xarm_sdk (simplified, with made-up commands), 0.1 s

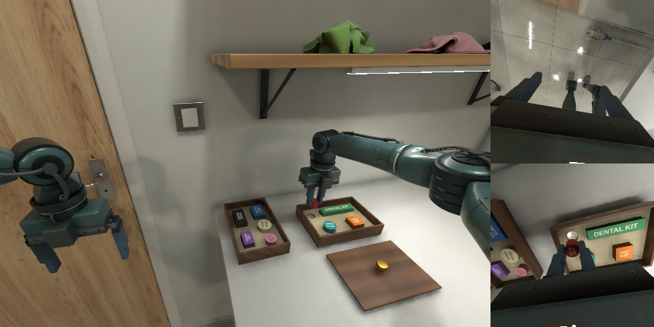R 598 -371 86, 2 0 -100, -1 -100 0, 25. L 457 203 161, -1 0 -100, 0 -100 0, 110. Base. Camera 119 -21 510, 86 -21 -46, -24 -97 0
right.set_servo_cartesian([597.9, -370.9, 86.4, 179.9, -1.4, -0.7])
right.set_gripper_position(191)
left.set_servo_cartesian([457.3, 202.5, 161.3, 180.0, 0.5, 0.0])
left.set_gripper_position(850)
base.move(0.0, 0.0, 0.0)

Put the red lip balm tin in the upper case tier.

right.set_servo_cartesian([597.5, -372.1, 78.9, 179.9, -1.7, -0.6])
right.set_gripper_position(169)
left.set_servo_cartesian([456.8, 201.9, 161.8, 180.0, 0.5, 0.0])
base.move(-0.1, -0.3, 0.0)
